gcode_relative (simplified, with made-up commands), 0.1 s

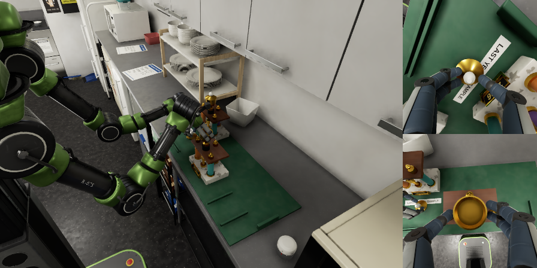R 624 1 1230, 49 -1 -87, 1 -100 2, 58, tips 0 -38 145, 12 37 147, -12 38 147. L 675 247 1046, 0 -1 -100, 89 46 0, 30, tips 0 24 145, 12 -23 146, -12 -22 146. Base. Camera 240 -701 1856, 36 70 -62, 89 -47 -1

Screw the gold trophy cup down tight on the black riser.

T1 G91 G1 X0.5 Y-0.2 Z0.4 A0.1 B0.0 C10.6 S58.9
T2 G91 G1 X0.0 Y0.0 Z0.0 A0.0 B0.0 C0.0 S30.3
